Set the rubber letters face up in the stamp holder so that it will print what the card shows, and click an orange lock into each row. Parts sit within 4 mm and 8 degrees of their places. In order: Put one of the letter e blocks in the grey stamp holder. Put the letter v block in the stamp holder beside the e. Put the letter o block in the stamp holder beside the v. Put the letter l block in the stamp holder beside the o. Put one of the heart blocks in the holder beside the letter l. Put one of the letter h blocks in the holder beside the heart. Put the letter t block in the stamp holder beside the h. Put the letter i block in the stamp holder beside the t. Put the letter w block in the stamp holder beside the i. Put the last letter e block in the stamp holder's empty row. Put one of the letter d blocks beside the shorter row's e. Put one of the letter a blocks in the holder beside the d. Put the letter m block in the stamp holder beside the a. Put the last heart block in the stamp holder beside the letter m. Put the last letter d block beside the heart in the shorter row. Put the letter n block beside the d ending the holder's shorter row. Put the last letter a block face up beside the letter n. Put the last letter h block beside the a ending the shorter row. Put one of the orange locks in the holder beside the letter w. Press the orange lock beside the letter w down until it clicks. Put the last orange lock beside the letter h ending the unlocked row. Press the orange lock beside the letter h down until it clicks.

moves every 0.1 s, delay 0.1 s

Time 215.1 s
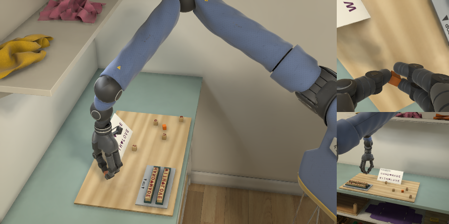C535 R452762537501600496580496440006t500486676i515510676m485518678e521616604

R565495521499464498500
R566498521500463498500
R566499520500464498500
R565499519500465497500
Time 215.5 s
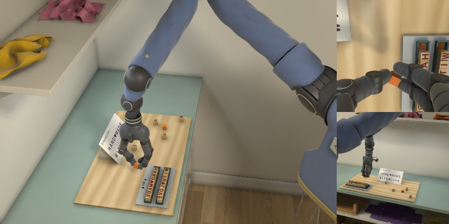C535 R480761546505600496599495490005t500486676i515510676m485518679e535612619

R557499517500470497500
R546501514500476498500
R529509508501484498500
R514516502501492498500
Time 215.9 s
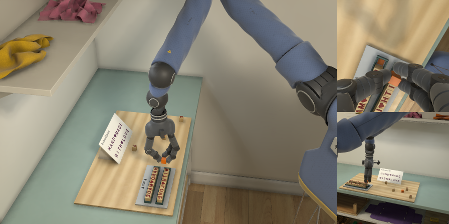C535 R499763552508600498596493526005t500486676i515510676m485519679e542612626

R504515498501497499500
R502510498
R502504499
hold
